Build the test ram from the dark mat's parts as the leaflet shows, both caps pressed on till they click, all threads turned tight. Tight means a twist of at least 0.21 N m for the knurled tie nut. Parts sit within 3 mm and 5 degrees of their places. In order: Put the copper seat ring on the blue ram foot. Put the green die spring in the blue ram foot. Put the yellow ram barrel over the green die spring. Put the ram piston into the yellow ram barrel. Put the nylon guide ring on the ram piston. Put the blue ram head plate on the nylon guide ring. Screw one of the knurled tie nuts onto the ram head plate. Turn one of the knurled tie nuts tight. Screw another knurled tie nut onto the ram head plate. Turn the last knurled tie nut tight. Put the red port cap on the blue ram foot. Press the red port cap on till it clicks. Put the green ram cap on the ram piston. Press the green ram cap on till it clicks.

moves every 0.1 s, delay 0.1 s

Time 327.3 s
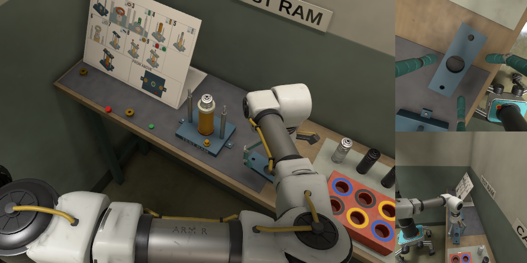C556 R553724373500600500436500423092t500448700i545526699m455526699e539624286

hold
hold
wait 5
R499506500
R499514499
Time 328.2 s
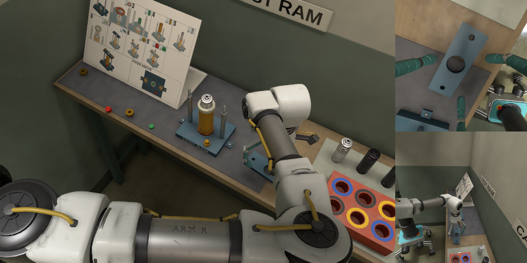C556 R553724373500600500436500423092t500448700i545526699m455526699e539623286

R500519499
R500518499t500502499i497499500m502498500
R500513499t500508499i493496500m507496500
R499507499t500512500i489494500m510494500
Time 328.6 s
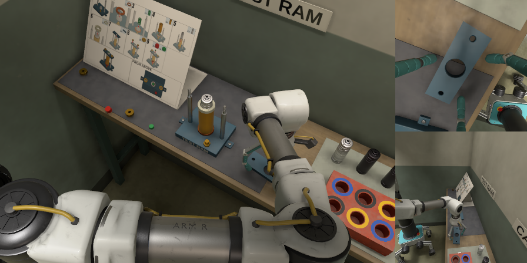C556 R553730373500600500436500423091t500448700i545526699m455526699e539624288

Rt500512500i490494500m511494500
Rt500512500i490494500m510494500
Rt500499500i490494500m510494500
R498499499i502500500m510493500
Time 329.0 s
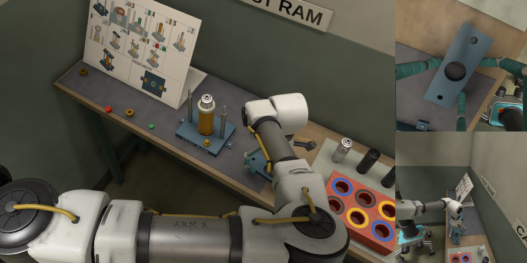C556 R553732373500600500436500423067t500459700i533520699m466521700e539625288

Rm510493500
Rt500504499i496497499m502497499
Rt500512498i484490497m511492496
Rt500520496i475485494m520487493
